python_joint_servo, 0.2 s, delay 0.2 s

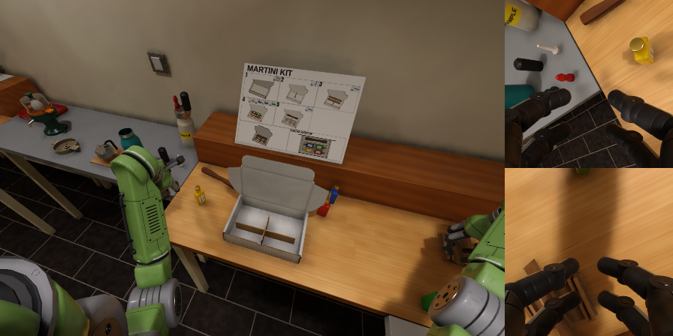R joints 41 9 75 24 127 139 28, 456 -523 969, -1 1 -100, 54 84 1, 16, tips 18 -16 146, 18 16 146, -18 16 147, -18 -16 147. L joints 20 -1 32 109 130 135 153, 534 364 1027, 54 20 -82, -57 -63 -53, 33, tips 18 25 147, 18 -25 147, -18 -25 147, -18 25 146. Torso joints 724. Base. Camera 113 12 1572, 69 11 -72, 15 -99 0
right.servo_j([0.719, 0.157, 1.302, 0.426, 2.215, 2.433, 0.493])
right.gripper.move(0.016)
right.move_thumb(0.018, -0.016, 0.146)
right.move_index(0.018, 0.016, 0.146)
right.move_middle(-0.018, 0.016, 0.147)
right.move_ring(-0.018, -0.016, 0.147)
left.servo_j([0.352, -0.010, 0.566, 1.908, 2.266, 2.349, 2.671])
left.gripper.move(0.033)
left.move_thumb(0.018, 0.025, 0.147)
left.move_index(0.018, -0.025, 0.147)
left.move_middle(-0.018, -0.025, 0.147)
left.move_ring(-0.018, 0.025, 0.146)
torso.move(0.724)
base.move(0.000, 0.000, 0.000)

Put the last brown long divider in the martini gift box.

right.servo_j([0.824, 0.626, 0.864, 0.285, 2.348, 2.226, 0.318])
left.servo_j([0.351, -0.023, 0.598, 1.888, 2.265, 2.348, 2.671])
left.gripper.move(0.034)
left.move_ring(-0.018, 0.025, 0.147)
torso.move(0.722)
